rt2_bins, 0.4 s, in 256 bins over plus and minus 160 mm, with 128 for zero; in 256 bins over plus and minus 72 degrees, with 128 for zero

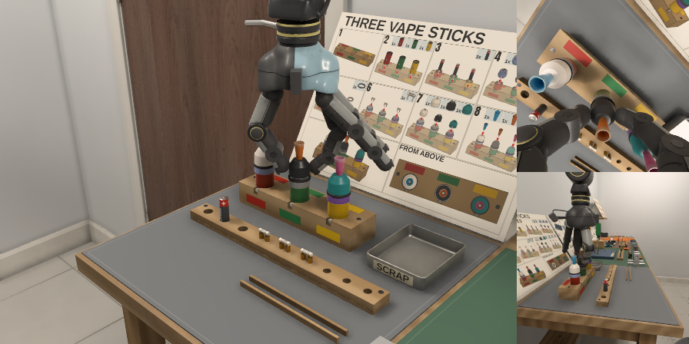R 670 207 103, 0 0 -100, 71 -70 0, 27, tips 0 -26 175, 30 121 160, 0 24 178, -30 123 159. Camera 145 -393 448, 54 73 -42, 79 -61 -3

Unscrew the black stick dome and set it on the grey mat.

0 128 128 128 128 128 203 236 128 131 128 128 119 135 128 124 127 128 120 134
